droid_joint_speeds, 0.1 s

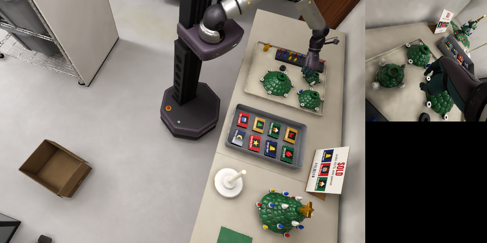R joints -72 64 -28 72 -16 51 105, 478 409 930, 0 0 -100, 80 -60 0, 11, tips 15 28 124, 15 66 125, 7 43 73, -10 40 66, -21 39 60. Torso joints 788. Base. Camera 666 -672 1953, -31 28 -91, 58 81 5

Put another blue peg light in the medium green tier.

[-0.33, -0.01, 0.09, 0.03, -0.20, -0.29, -0.19, 0.88, 0.000, 0.000, 0.000, 0.000, 0.000, 0.000, 0.000, 0.000, 0.000, 0.000, 0.000, 0.000, 0.000, 0.000, 0.000, 0.000, 0.000, 0.000, 0.00]
